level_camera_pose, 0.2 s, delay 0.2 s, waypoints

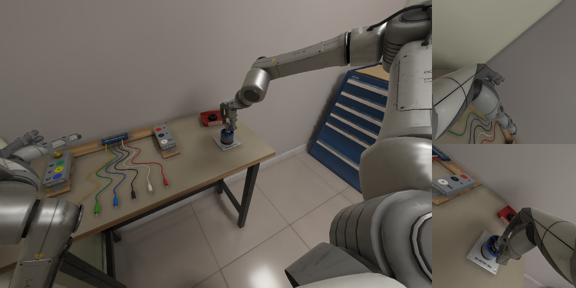R 50 421 591, 0 100 0, -50 0 87, 11, tips 17 32 121, 18 69 123, 7 49 68, -11 47 60. L -408 272 338, 15 9 98, 98 -15 -14, 104, tips 9 10 133, 25 -112 135, 7 -113 135, -11 -113 131. Base. Head -27 41. Camera 510, 0 66 75, 100 0 0
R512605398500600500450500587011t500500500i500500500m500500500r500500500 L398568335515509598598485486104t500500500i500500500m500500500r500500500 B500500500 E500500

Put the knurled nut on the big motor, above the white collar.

R512606398500600500451500587000t501511497i502489496m500499501r500499500 L398568334515508598598485486104 E503499
